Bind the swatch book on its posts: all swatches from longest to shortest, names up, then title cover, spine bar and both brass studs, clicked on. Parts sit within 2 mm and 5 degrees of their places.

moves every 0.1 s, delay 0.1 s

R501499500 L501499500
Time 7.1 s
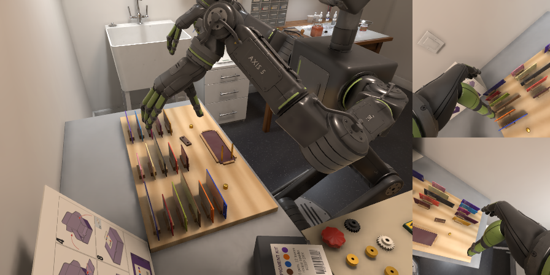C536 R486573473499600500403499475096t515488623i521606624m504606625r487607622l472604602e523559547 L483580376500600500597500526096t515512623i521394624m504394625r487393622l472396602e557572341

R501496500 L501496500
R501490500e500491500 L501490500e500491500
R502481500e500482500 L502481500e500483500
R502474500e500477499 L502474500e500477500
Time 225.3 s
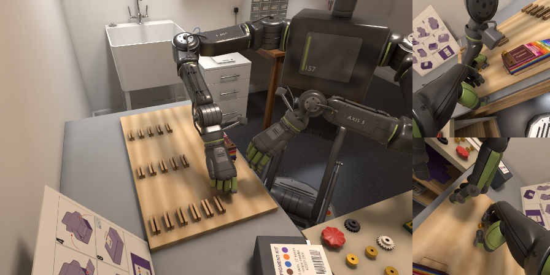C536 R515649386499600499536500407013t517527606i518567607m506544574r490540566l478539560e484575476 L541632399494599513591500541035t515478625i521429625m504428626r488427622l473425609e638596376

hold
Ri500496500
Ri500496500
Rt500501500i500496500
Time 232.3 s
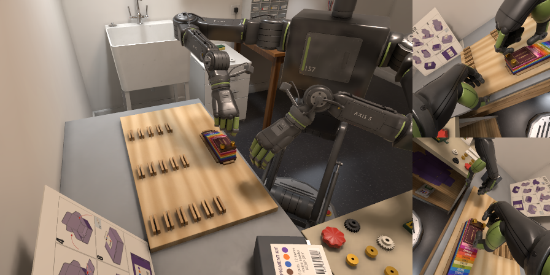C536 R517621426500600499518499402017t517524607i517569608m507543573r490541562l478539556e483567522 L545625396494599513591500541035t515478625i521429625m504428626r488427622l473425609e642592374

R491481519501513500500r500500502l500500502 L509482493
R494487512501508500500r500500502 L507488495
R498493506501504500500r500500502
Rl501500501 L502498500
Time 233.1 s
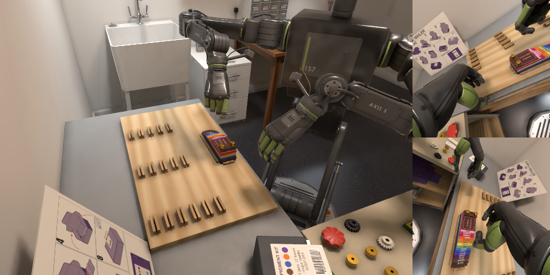C536 R513614434500600500502500400017t517524607i517569608m507544574r490541566l479539559e485567530 L548619394494599513591500541035t515478625i521429625m504428626r488427622l473425609e644589373

L501499500
hold
hold
hold
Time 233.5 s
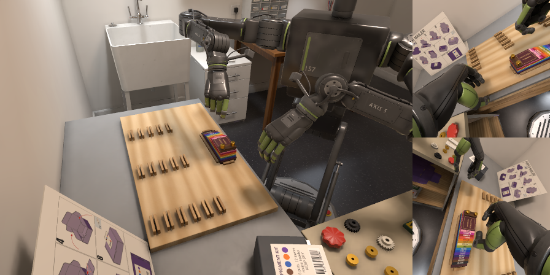C536 R513614434500600500502500400017t517524607i517569608m507544574r490541566l479539559e485567530 L548619393494599513591500541035t515478625i521429625m504428626r488427622l473425609e644589373

done
